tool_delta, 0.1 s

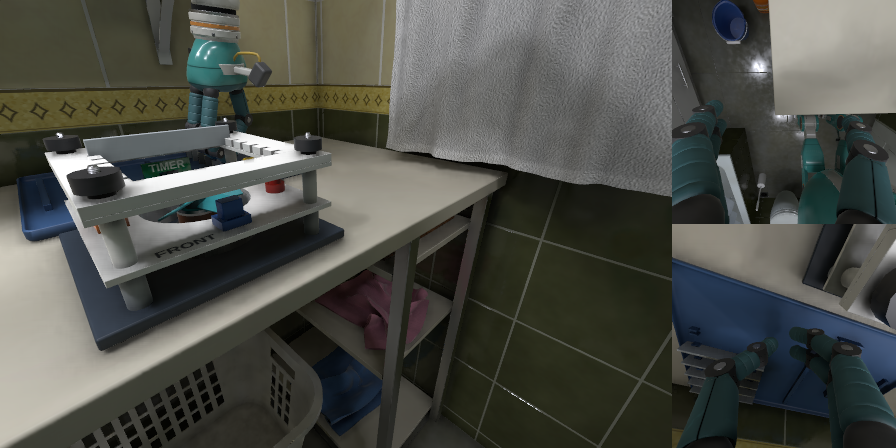R -171 100 475, -11 99 11, -42 5 -91, 12, tips 0 -15 145, 12 14 147, -12 14 146. L -394 -7 -41, 0 100 1, 76 -1 65, 126, tips 0 75 145, 12 -74 147, -12 -74 147. Base. Head -40 26. Camera 897, 0 43 90, 100 0 0

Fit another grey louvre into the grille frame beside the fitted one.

R499497502500500500499t500500500i500499500m500500500 L502502501500500500500 B520481499
